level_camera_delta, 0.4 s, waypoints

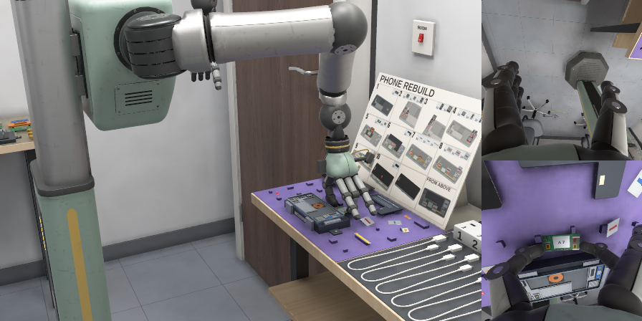R 224 623 1349, 6 99 -14, 38 -15 -91, 52, tips 0 -36 132, 23 103 129, 0 34 134, -23 103 129. L -113 377 1776, 0 100 0, 40 0 -92, 126, tips 0 76 145, 23 -74 147, 0 -74 147, -23 -74 147. Base. Camera 632, -2 34 94, 100 4 0

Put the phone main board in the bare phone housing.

R500502499500501500498t500502499i500500500m500499499r500500500 L501500500500500500500 B500500500
